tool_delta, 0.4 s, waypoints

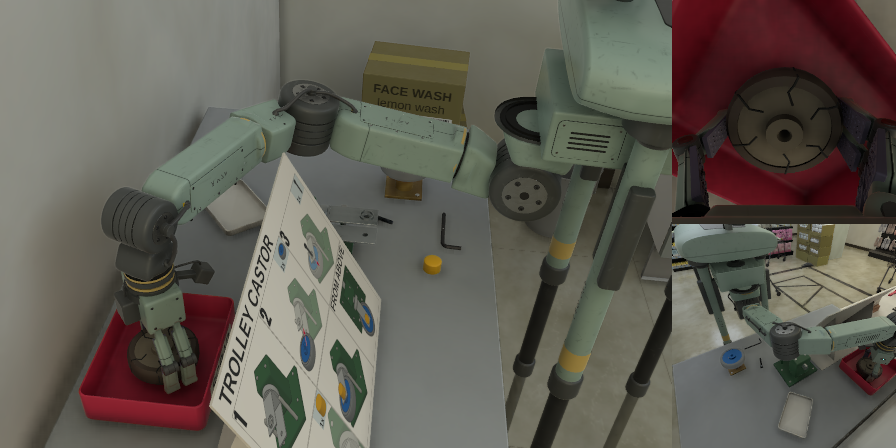R -218 815 694, 1 100 -1, 56 -1 -83, 99. Base. Camera 1653, 2 63 78, 100 -3 0

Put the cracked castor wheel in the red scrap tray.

R500500502500500500515 B500500500
